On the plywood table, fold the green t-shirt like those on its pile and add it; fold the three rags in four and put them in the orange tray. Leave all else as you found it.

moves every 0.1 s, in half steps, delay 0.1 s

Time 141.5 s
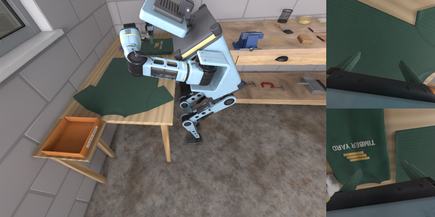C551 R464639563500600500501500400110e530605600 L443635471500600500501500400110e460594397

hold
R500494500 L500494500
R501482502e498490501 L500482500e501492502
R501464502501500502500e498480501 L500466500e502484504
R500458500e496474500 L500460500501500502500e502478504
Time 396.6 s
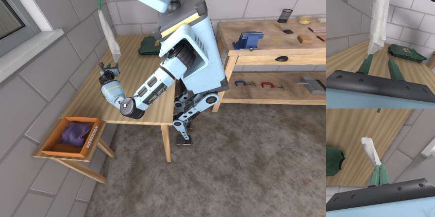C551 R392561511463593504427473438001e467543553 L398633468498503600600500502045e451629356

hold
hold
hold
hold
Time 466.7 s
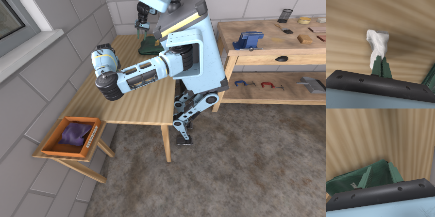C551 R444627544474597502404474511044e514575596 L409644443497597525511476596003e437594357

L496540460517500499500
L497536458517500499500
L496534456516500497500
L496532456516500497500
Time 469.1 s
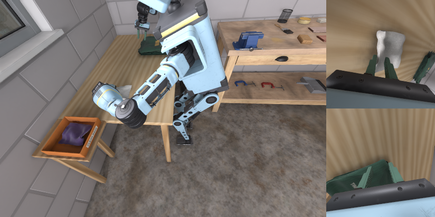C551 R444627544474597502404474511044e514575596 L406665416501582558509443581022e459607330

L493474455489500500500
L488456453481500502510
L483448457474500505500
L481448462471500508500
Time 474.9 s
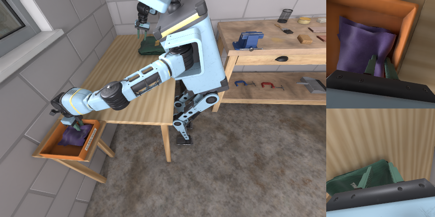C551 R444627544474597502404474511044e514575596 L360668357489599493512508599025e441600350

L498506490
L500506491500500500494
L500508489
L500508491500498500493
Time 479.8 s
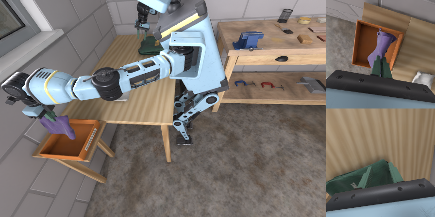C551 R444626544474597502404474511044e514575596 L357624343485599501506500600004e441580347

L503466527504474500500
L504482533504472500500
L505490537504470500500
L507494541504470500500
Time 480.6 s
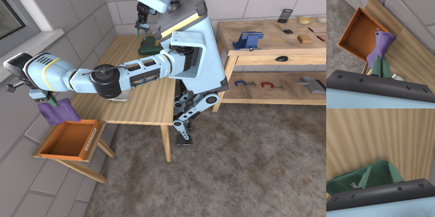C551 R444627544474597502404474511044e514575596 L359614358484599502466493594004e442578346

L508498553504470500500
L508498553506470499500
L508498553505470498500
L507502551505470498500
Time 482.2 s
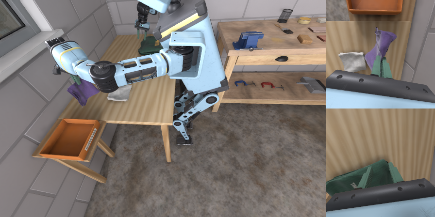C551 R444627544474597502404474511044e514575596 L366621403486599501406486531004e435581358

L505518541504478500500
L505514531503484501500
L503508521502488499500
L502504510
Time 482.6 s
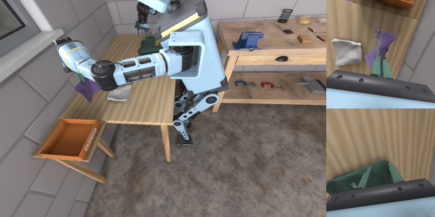C551 R444627544474597502404474511044e514575596 L368625413486599501402486514004e434583363

L502502504
L500500500
hold
hold
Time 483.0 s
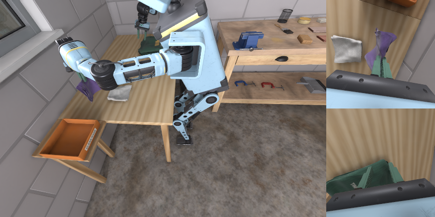C551 R444627544474597502404474511044e514575596 L368625414486599502402486512004e433583364

hold
hold
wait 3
L499494487498506501500
L495486474498514501500
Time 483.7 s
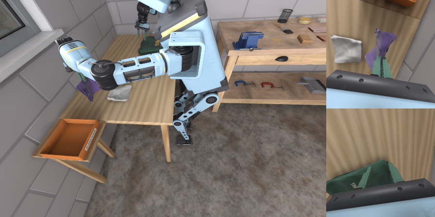C551 R444627544474597502404474511044e514575596 L368625414486599502402486513004e433583364

L493478459498522501500
L492476451496528502500
L492474447495530502500
L492476447494530501500
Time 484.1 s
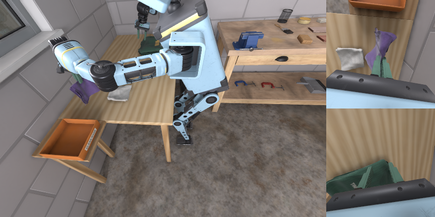C551 R444627544474597502404474511044e514575596 L366621405485599502406486530004e435581360

L492478447494532501500
L491480445496532502500
L492484442496532502500
L493488444494532501500
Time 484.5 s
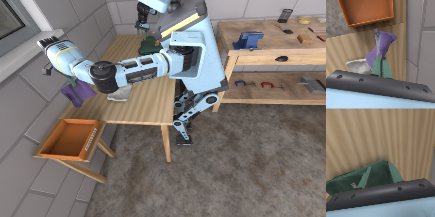C551 R444627544474597502404474511044e514575596 L365616393485599502416486552004e437579355

L491490445494532501500
L490492443495530502500
L492496442495530502500
L492498442492532501500
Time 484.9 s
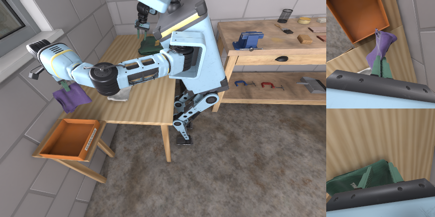C551 R444627544474597502404474511044e514575596 L363614381484599501430488570004e439578350

L491500440492532501500
L491502440492530501500
L492502438490530502500
L492502438490532502500
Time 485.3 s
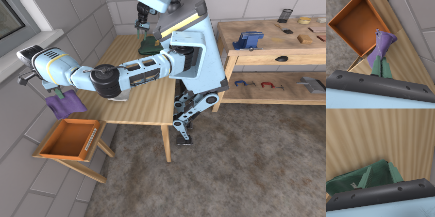C551 R444627544474597502404474511044e514575596 L361614368484599500448492585004e442578347

L490504439492532501500
L491506440492530501500
L493506440490530502500
L492506438490532502500
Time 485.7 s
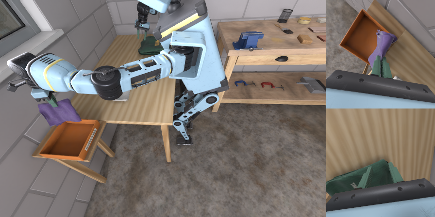C551 R444627544474597502404474511044e514575596 L359615355482598497469497595004e443578344

L491506436490530502500
L491508436490528502500
L493512433487526501500
L493520433487522501500
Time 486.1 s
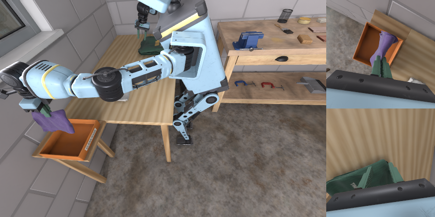C551 R444627544474597502404474511044e514575596 L357617341479598495491504599004e444578343

L493528433488518503500
L492536438488516503500
L494546448486516504500
L496556462486516504500
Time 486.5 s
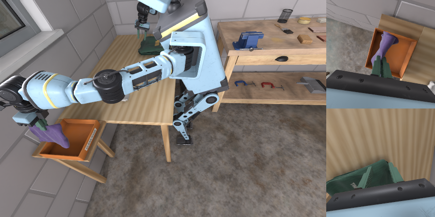C551 R444627544474597502404474511044e514575596 L356623327477597489504512599004e444580342

L497556477490510502500
L498550490496502500500
L499540498497500499500
L501530502
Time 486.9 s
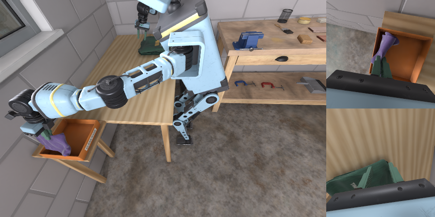C551 R444627544474597502404474511044e514575596 L355635323475596484509519598004e445586341

L503524507499500498500
L502522514501500497500
L502528523500500496500
L502534530500500496500
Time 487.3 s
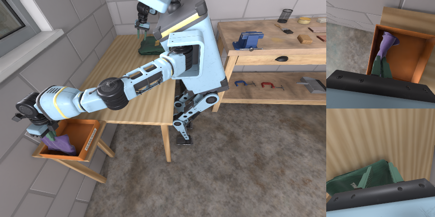C551 R444626544474597502404474511044e514575596 L356640325476596484509519598004e445588341

L503536531500500496500
L505536531500500496500
L506534533500500496500
L505534535502500495500
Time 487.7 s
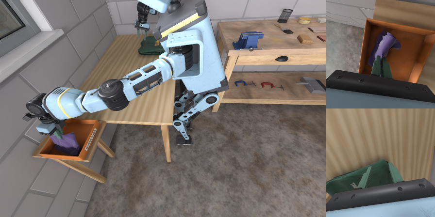C551 R444627544474597502404474511044e514575596 L356648331480597484510518598004e444591342

L505534535
L505534535503500497500
L506532534502500495500e494506511
L507532536502500495500
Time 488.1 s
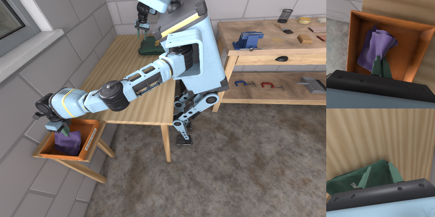C551 R444627544474597502404474511044e514575596 L357656339483597485510516598004e444594344

L505530537503500497500
L506530539503500497500
L505524535503500497500
L502520530
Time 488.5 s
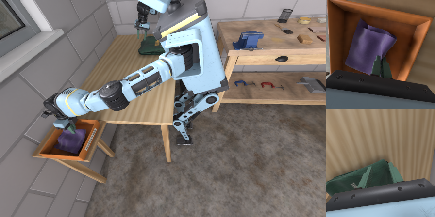C551 R444627544474597502404474511044e514575596 L359662347486598487510515598004e442596347

L503516523501500497500
L503510516
L501504508502502499500
hold
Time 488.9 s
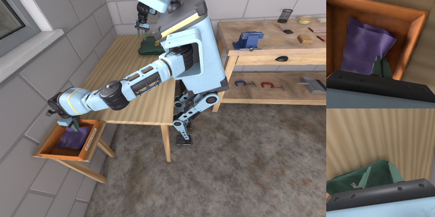C551 R444627544474597502404474511044e514575596 L359665351487598488510514598004e441598349

hold
hold
L500500504500500500510
L500500511500500500524
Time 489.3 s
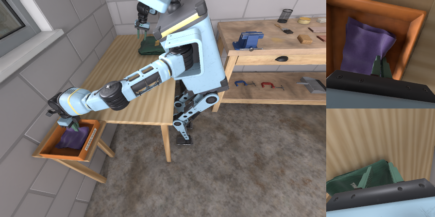C551 R444627544474597502404474511044e514575596 L359665352487599488511513599006e441598349

L502500514
L502500514500500500509
L502498514
L502498514
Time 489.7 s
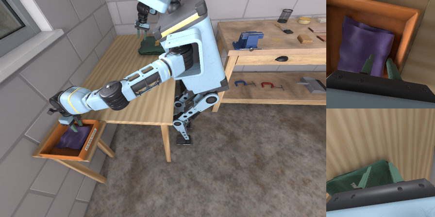C551 R444627544474597502404474511044e514575596 L359665354487598488511513599036e441598349

L502498514
L501500517
L502500519
L501500517
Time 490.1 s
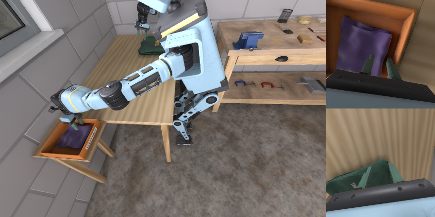C551 R444626544474597502404474511044e514575596 L360665357487598488511513599036e441598349

L501500513
hold
hold
hold
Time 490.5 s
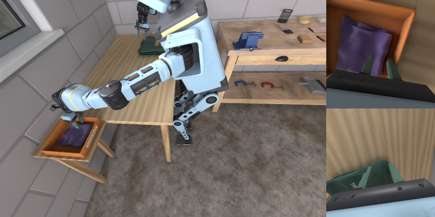C551 R444627544474597502404474511044e514575596 L360665360487599488511513599036e441598349

L501484497
L502464495
L502444495504500500500
L504434498508500499503
L509430505512500497500
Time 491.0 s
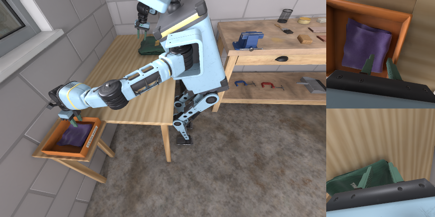C551 R444627544474597502404474511044e514575596 L360658359487599490511512599036e442595347

L516434512512500497504
L526442524510500498500
L534450537507500497500
L538460547505500496500
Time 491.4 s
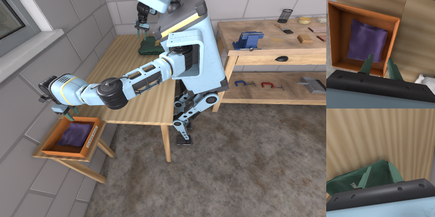C551 R444627544474597502404474511044e514575596 L364643362489599498511504599040e444590342

L540470552503500497503
L544482555505500496500
L547492556505500496500
L547500556505500496500
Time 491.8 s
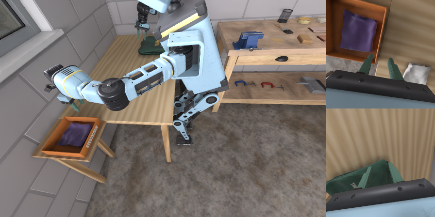C551 R444627544474597502404474511044e514575596 L373637373491600501512501599043e447588339

L545504559e506498493
L545508559503500497500e503498497
L545512557503500497503
L544518555504500494500
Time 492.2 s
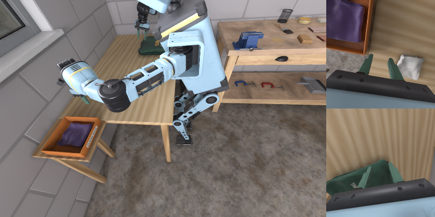C551 R444627544474597502404474511044e514575596 L383637385493600503511498599043e448588337

L543524553
L536524547503500497500
L530524539
L521520528504500498500
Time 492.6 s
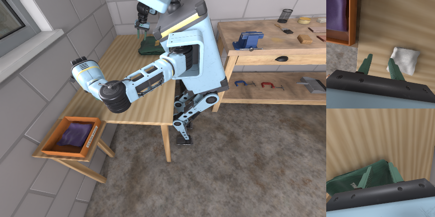C551 R444627544474597502404474511044e514575596 L392642396496600504511496599046e447590338

L515516520
L508508509
hold
hold
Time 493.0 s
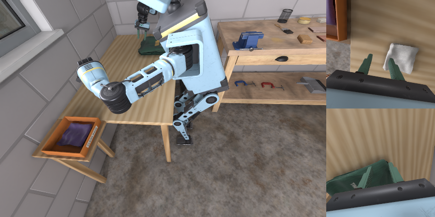C551 R444627544474597502404474511044e514575596 L395645401497600506511495599046e447592339

hold
L504506509
L512512521502500499500
L520520531
L523526533504500498500
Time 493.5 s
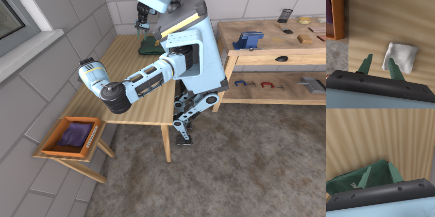C551 R444627544474597502404474511044e514575596 L397647403497600506511494599046e447593340

L526534534
L523538532504500500500
L521540528504502500500
L520544522504502500500e500516504
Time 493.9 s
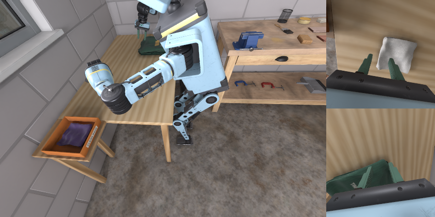C551 R444627544474597502404474511044e514575596 L402653410497600509511492599046e446596341

L516548517e500516504
L512548512502500499500
L508546509
L502538505
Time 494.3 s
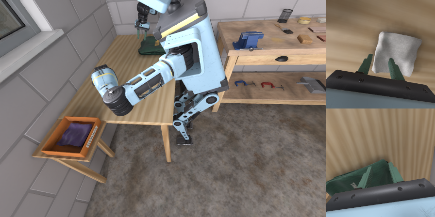C551 R444627544474597502404474511044e514575596 L405664414498599511512490599046e446600342

L501530502
L501520502
L501510502
L500508500500500500494
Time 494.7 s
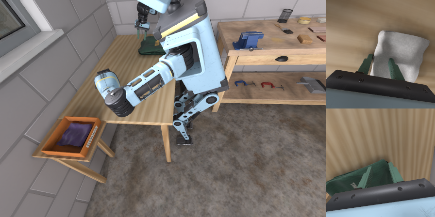C551 R444626544474597502404474511044e514575596 L405670414498599511512490599046e446603344

L501508502
L501506508502500499490
L501506513
L502506514503500501490
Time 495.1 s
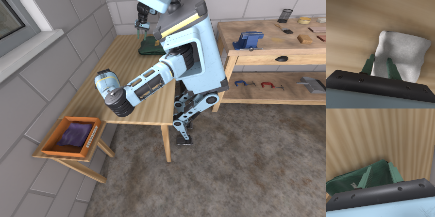C551 R444626543474597502404474511044e514575596 L405670414498600509512491599034e446603344

L503506516504500500490
L501504513504500498494
L501504513
L500504511503500501492
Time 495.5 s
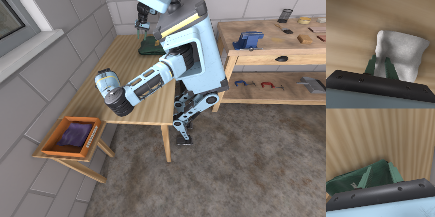C551 R444627544474597502404474511044e514575596 L406670416498599510511490599021e445604345

L502504510
L502504505500500500493
L501504508500500500493
L501506508500500500495
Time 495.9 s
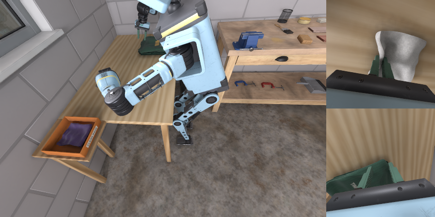C551 R444626544474597502404474511044e514575596 L406670418497599511512490599009e444604346

L501506506500500500495
L501506502
hold
hold
L501486502497500499500
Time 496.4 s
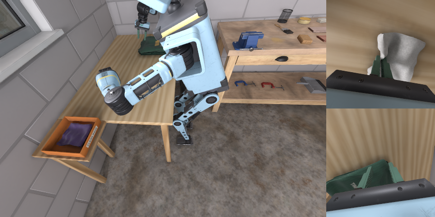C551 R444627544474597502404474511044e514575596 L406670419497599511512489599006e444604347

L501466506496500500500
L499442512494502501500
L499426513494504501500
L498416516495508502500e483454516
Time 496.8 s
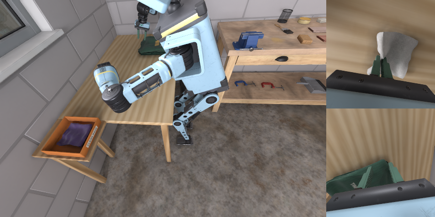C551 R444627544474597502404474511044e514575596 L406661421497600508513493599006e442602348

L498418516493512503500
L496418515491514504500
L494424511492516501500
L490424502493520505500
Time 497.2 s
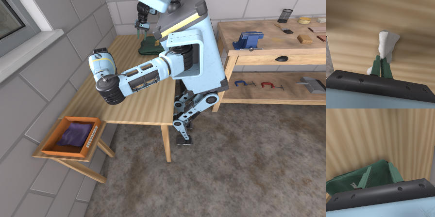C551 R444627544474597502404474511044e514575596 L405643424495600502522499598006e439592352

L487430490494526507500
L482436473497530508500
L476438460497530508500
L473444449497528508500
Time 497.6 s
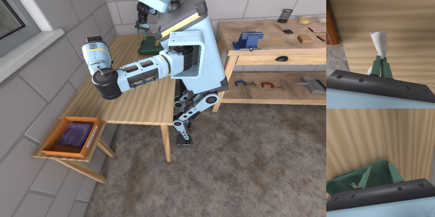C551 R444627544474597502404474511044e514575596 L402628420490600500541503591005e439585352

L471450443497528508500
L466458438497530508500
L465468437497532508500
L465480437495532509500
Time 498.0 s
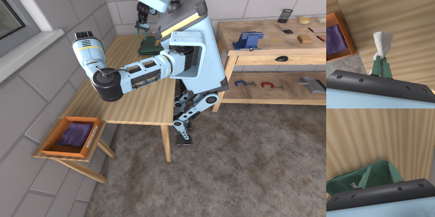C551 R444627544474597502404474511044e514575596 L396618408485599501559508580004e443580345

L464488439495530509490
L463494440492530508500
L462494438492530508500e520494476
L461496436492532508500e520496476
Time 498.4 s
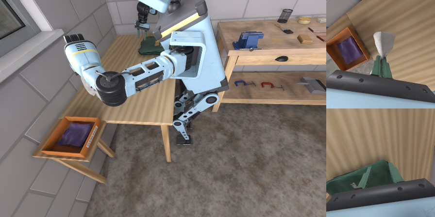C551 R444627544474597502404474511044e514575596 L388616395479598501575515564004e447580338

L459494433492532508500e519496479
L459496431491530508500
L454494431491530510500
L454500431492532508500
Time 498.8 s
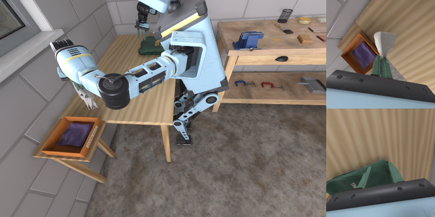C551 R444626544474597502404474511044e514575596 L379614380474597501587523544004e451579333

L453498433492530508500
L451498434492530508500
L450498437491532508500
L447500440491530510500
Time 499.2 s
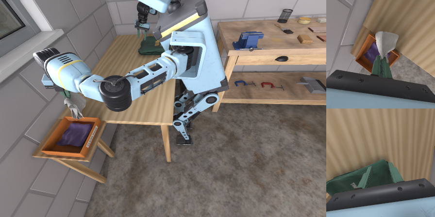C551 R444627544474597502404474511044e514575596 L369614366469595503593529523004e453580332

L446502441491528510500
L442508443491526508500
L441514445491522508500
L446516456492518508500
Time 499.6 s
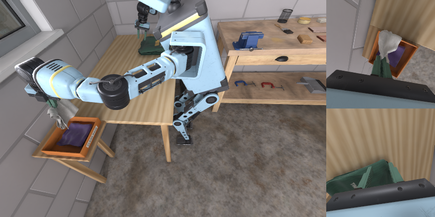C551 R444626544474597502404474511044e514575596 L357615353464593504593536502004e451580334

L453514464494516507500
L465512474496512506500
L477510482495508504500
L487506490
